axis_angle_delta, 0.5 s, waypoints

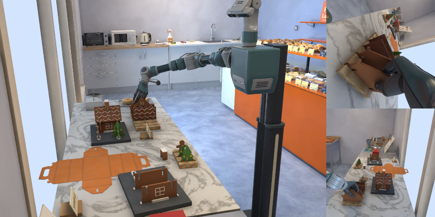R 544 -486 84, 45 11 -89, -6 99 9, 2, tips 15 36 125, 21 53 126, 4 54 125, -13 52 122, -28 51 109. Base. Camera 786 1421 630, -19 -94 -29, -98 21 -2

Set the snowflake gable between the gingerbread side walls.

position: 0.0 0.1 1.8; gripper: 0.0; thumb: 0.2 2.1 -0.7; index: -0.1 -1.0 -0.4; middle: 0.0 -0.2 -0.1; ring: 0.1 -0.6 -0.1; little: 0.0 -0.1 0.0
base: 0.0 0.0 0.0
